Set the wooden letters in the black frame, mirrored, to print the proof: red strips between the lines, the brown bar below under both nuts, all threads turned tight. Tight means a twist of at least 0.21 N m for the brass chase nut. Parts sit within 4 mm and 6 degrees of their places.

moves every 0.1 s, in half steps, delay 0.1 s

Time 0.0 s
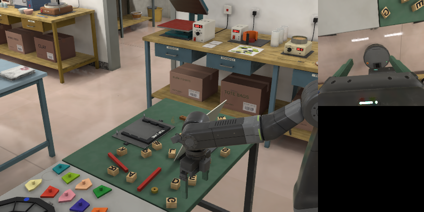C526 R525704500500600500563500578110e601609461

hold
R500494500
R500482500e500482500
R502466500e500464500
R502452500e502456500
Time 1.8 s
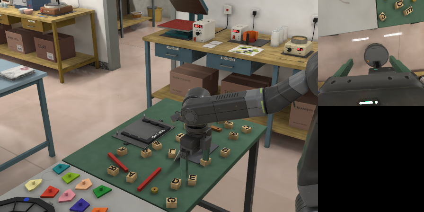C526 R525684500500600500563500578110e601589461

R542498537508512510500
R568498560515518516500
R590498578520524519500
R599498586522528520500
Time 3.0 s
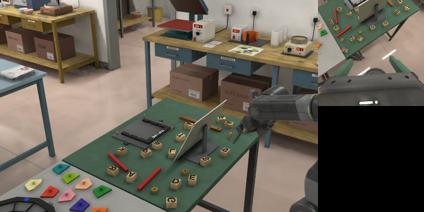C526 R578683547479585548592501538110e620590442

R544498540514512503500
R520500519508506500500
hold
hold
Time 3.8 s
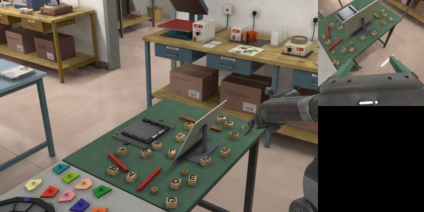C526 R589683556482578560596500529110e616589444

B513482501
B518477501
B522472502
B526467503
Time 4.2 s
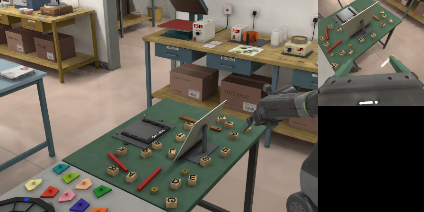C526 R589683564482578560596500529110e616589453

B529462503
R500500502 B532457502
B535454502
B538451503
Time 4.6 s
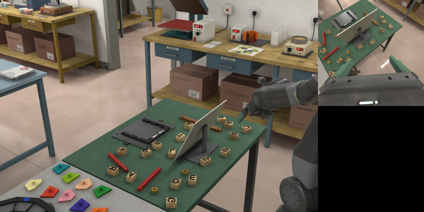C526 R589683584481578560595500530110e617589473

B540448504
B542446504
B543444503
B544443503
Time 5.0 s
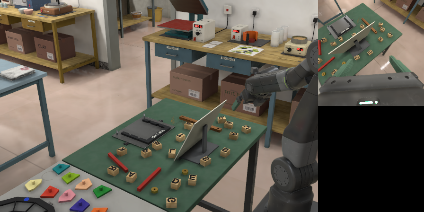C526 R588683613481578559595500531110e617589501

B544443504
B544444504
B543444503
B542446503
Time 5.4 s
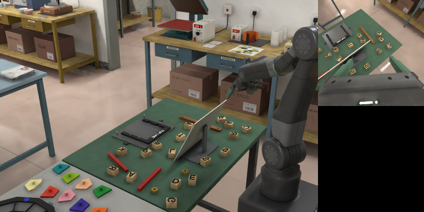C526 R586683644480578559595500532110e617589532

B540448503
B538451503
B536454503
B533457503
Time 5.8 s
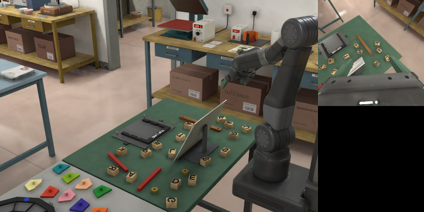C526 R585683672480578559594500533110e617589561

B529461503
B526466502
B522472502
B518477501
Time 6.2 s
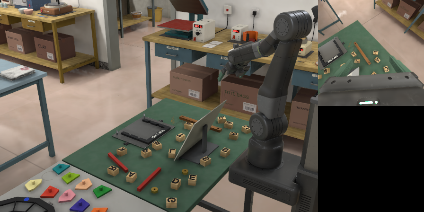C526 R584683694479578559594500534110e616589583

B513482501
B509488501
B505494501
hold
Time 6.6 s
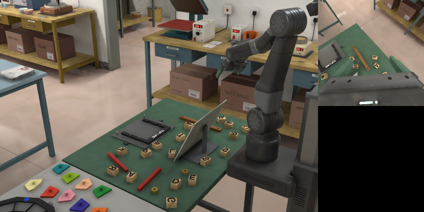C526 R583683704479578559594500534110e616589593

hold
hold
hold
R498500500
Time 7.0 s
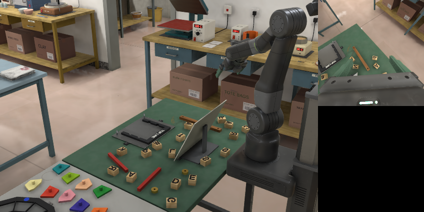C526 R583683704479578559594500534110e616589594

R494500492498496500500
R482500481496490499460
R459500457495474497460
R435502431491460494460
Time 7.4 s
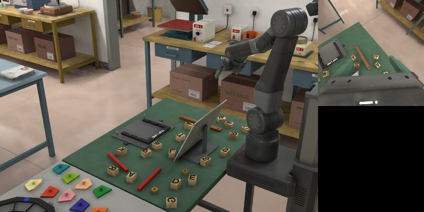C526 R580683701476579556592500539110e617590593

R415502409485448492460
R406502397484440490460
R401502391486436488466
R403504390487436487500
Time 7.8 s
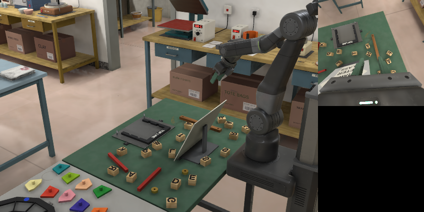C526 R562683681464586536569499572031e624591589

R405506390487436485500
R405510392490436483500
R405526392492436482500
R407542393494436482500
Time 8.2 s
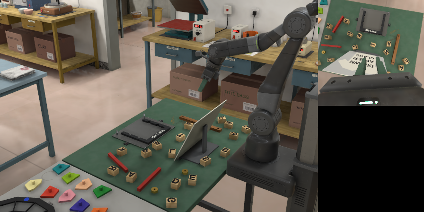C526 R542685658464592512529499596028e628591596

R409564393496436483500
R408584395498438483500
R408600395500438482500
R410606396504436483500
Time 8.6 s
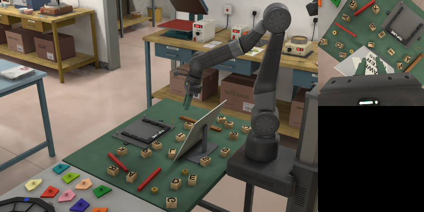C526 R520703633478597495477499597028e601589609

R412608398506436483500
R412610398508438485500
R411610400508438485500
R416608405510438486500
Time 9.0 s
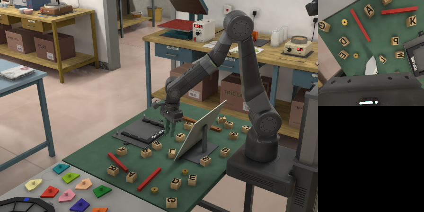C526 R503724614491599494440500580028e573594606

R427602420511446490500
R443592437510458494500
R466570463505476497500
R485550484502490500500
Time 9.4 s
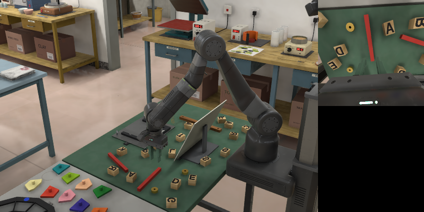C526 R489744598501600500416500554028e546610594

R497528495500496502500
R500512498
R502504500
hold
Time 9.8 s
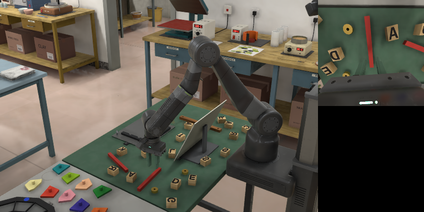C526 R487750597500600500414500551028e540615592

hold
hold
R502498500
hold
R504496501
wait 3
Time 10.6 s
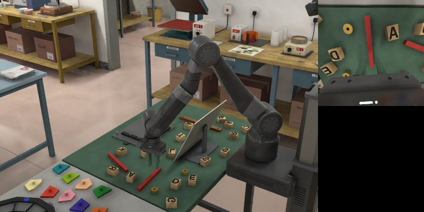C526 R488750597500600500414500551028e540615592

R502504500
R504508501
R504518501
R502526500
R502530500
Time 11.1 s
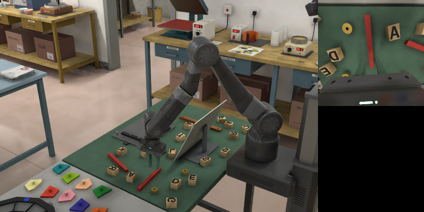C526 R488752597500600500414500551028e539616592

R502532500
R502530500
R502522500
R502514500
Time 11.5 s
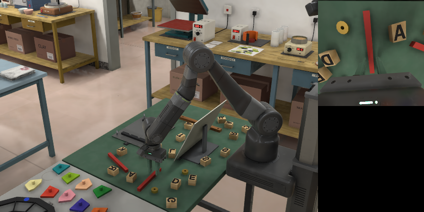C526 R488759597500600500414500551028e534620591

hold
hold
hold
R504500501500500500479
hold
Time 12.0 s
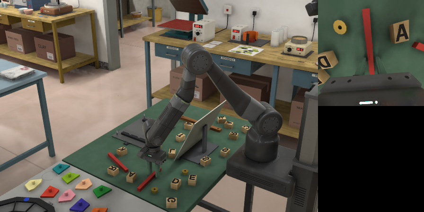C526 R488761597500600500414500551028e533622590

hold
R502498500
hold
hold
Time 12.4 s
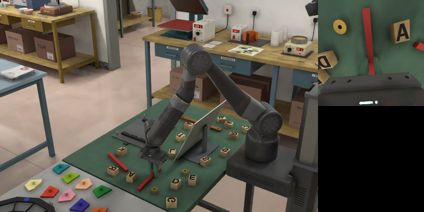C526 R488761597500600500414500551015e533622590

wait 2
R502486500
R502470500
R502444507
R502426517
R501438546499502498500
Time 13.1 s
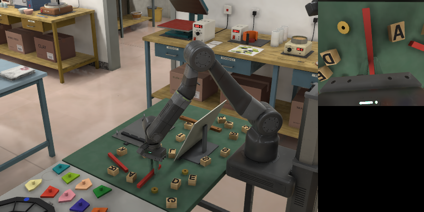C526 R488755597500600500414500551015e537618591

R498464576
R495486604497502497500
R495496622497504495500
R497500629497504495500
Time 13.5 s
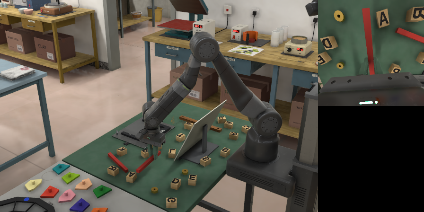C526 R487746612502600498415502552015e540613602

R497500629497502495500
R497498629497502495500
R497498631497504495500
R497498631497504495500
